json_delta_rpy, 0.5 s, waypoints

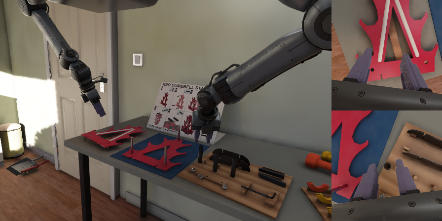R 304 -189 111, 43 25 -87, 51 -86 0, 34. L 262 333 135, 36 -17 -92, -45 -89 0, 52. Base. Camera -415 -477 400, 82 52 -24, 54 -84 4

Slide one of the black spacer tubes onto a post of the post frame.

{"right": {"position": {"x": 0.6, "y": -0.5, "z": 0.3}}, "left": {"position": {"x": -7.1, "y": 21.3, "z": -8.6}, "rotation": {"roll": -1.1, "pitch": -1.4, "yaw": 1.1}}, "base": {"forward": 0.1, "left": 0.0, "turn_left": 0.0}}
